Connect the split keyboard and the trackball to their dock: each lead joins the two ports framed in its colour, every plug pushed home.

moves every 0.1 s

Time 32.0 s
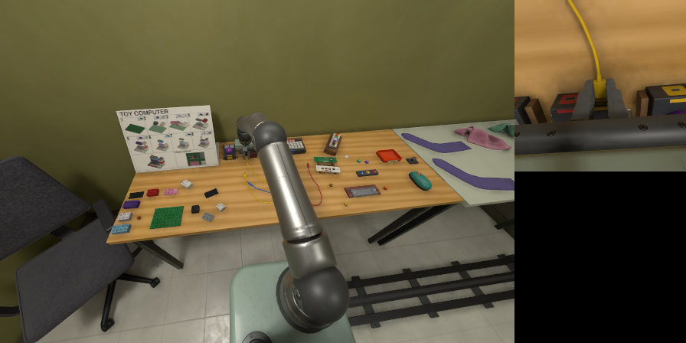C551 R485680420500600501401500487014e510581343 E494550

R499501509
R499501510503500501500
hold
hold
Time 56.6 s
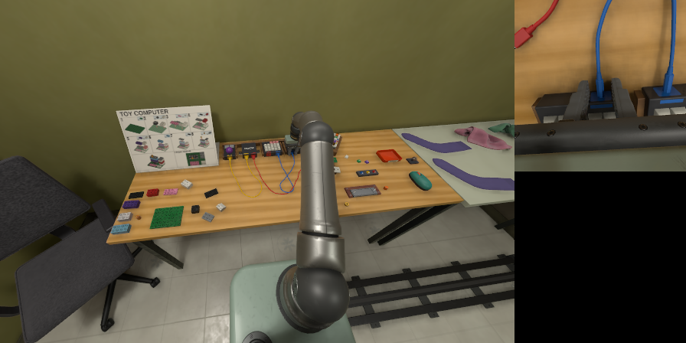C551 R553680429500600500401500487028e545583347 E494550

hold
hold
R501492498500501500500
R502484495500503500500
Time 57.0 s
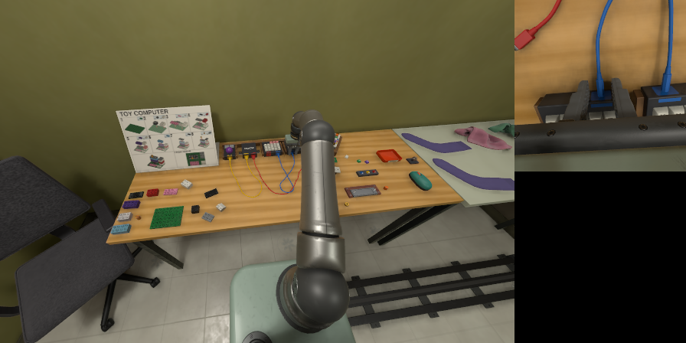C551 R553678428500600500401500488028e545582347 E494550

R504482493500509500500
R506486493500515500500
R508489493500518500500
R510491493500518500500
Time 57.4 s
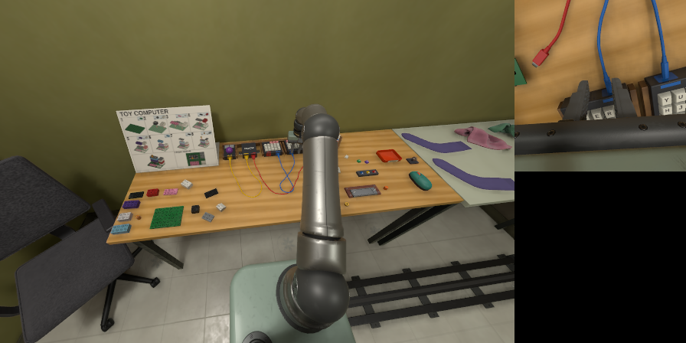C551 R555672426500600500400500507028e545575344 E494550

R513493492500518500500
R513495492500518500500
R514497492499518500500
R514498493500517500500
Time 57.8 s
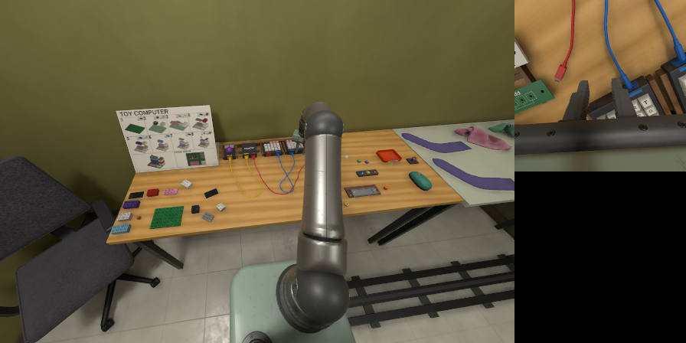C551 R562670422500600500407500537028e546572342 E494550

R515499493500517500500
R515500493500518500500
R514501493500518501500
R514500492500518500500
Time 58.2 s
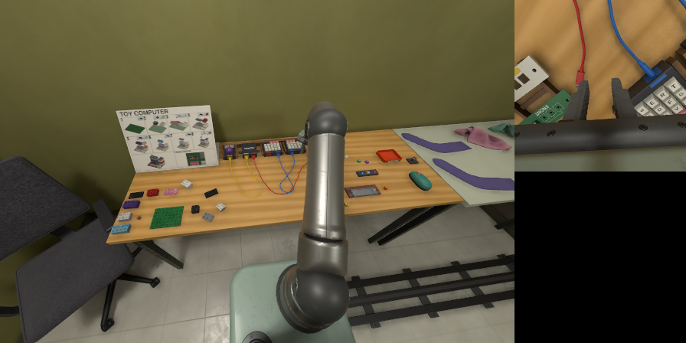C551 R568670419499600500421499561028e547570341 E494550

R515499493500518500500
R514500494500517500500
R513500494500515500500
R511500494500512500500
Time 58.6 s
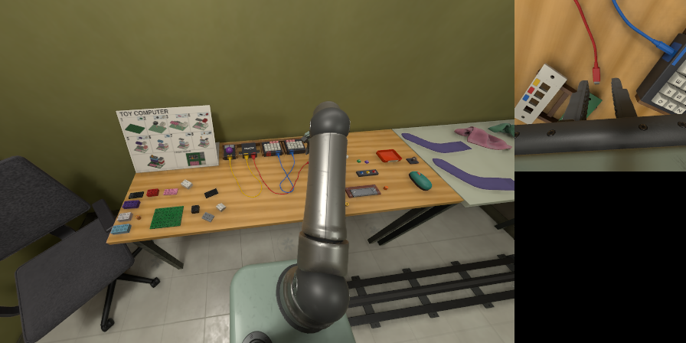C551 R574670416500600500436500577028e548569340 E494550

R506500496500507500500
R502500499
hold
hold
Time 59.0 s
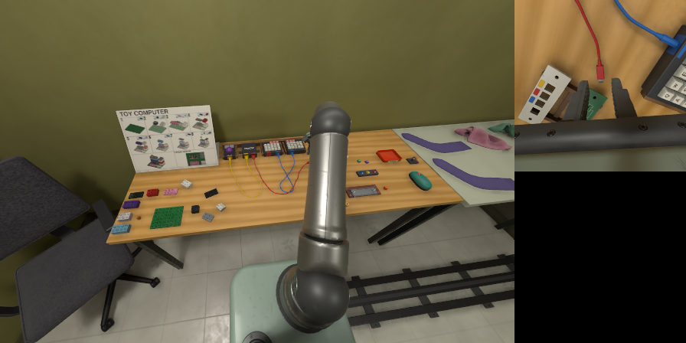C551 R575670416500600501441499581028e549568340 E494550

R500506500
R500513500
R500519500500501500500
R500522500
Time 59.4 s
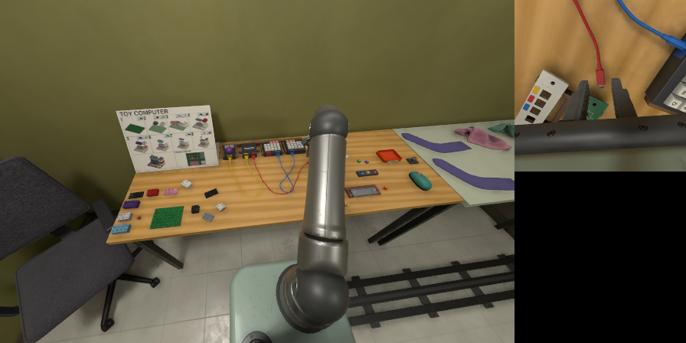C551 R575675416500600500442500581028e549571342 E494550

R500522500
R500518500
R500512500
R500507500
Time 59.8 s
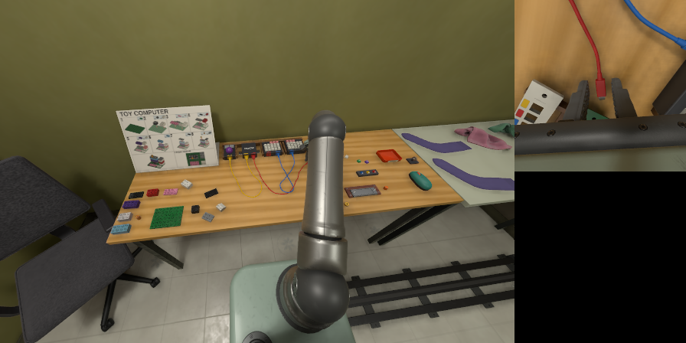C551 R575683416500600500442500581028e549575344 E494550

R500503500
hold
hold
R500500500500500500472
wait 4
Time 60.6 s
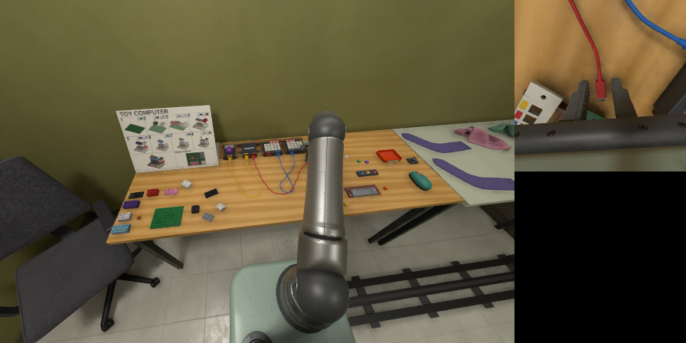C551 R575683416500600500442500581027e549576344 E494550

hold
hold
hold
R500499500
R500491500500499500500
